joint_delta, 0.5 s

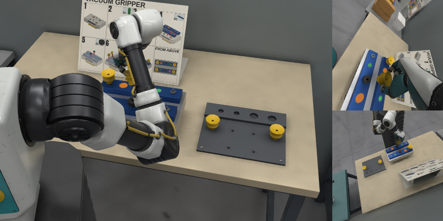R joints 22 27 119 48 -108 -32, 456 -283 215, 5 -20 -98, 60 79 -13, 21, tips 16 21 124, 16 71 125, 7 45 63, -10 43 55, -22 42 50. Torso joints 434. Base. Camera -501 -296 938, 73 -7 -68, -10 -99 -1

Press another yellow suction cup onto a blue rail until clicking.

R506442538553498350485t501521495i503479494m500500500r500500500l501499501 B500500500
